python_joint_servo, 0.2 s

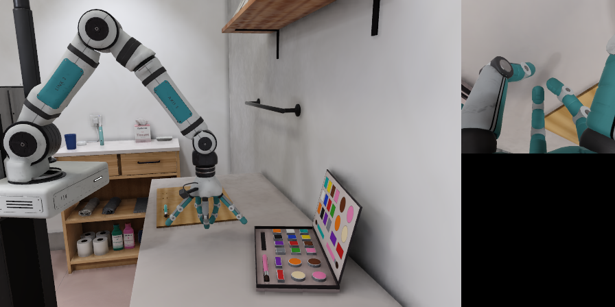R joints -14 30 115 0 35 -83, 521 117 58, 0 0 -100, -12 99 0, 24, tips 0 -20 147, 113 -37 129, 12 16 146, -11 16 146, -113 -37 129. Torso joints 663. Base. Camera 717 -851 474, -12 97 -20, 99 12 -2
arm.servo_j([-0.247, 0.516, 2.012, -0.004, 0.609, -1.442])
arm.gripper.move(0.024)
arm.move_thumb(0.000, -0.020, 0.147)
arm.move_index(0.113, -0.037, 0.129)
arm.move_middle(0.012, 0.016, 0.146)
arm.move_ring(-0.011, 0.016, 0.146)
arm.move_little(-0.113, -0.037, 0.129)
torso.move(0.663)
base.move(0.000, 0.000, 0.000)

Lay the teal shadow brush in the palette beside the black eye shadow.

arm.servo_j([-0.299, 0.490, 2.057, -0.005, 0.590, -1.564])
arm.move_index(0.113, -0.036, 0.129)
arm.move_middle(0.012, 0.016, 0.147)
arm.move_ring(-0.012, 0.016, 0.147)
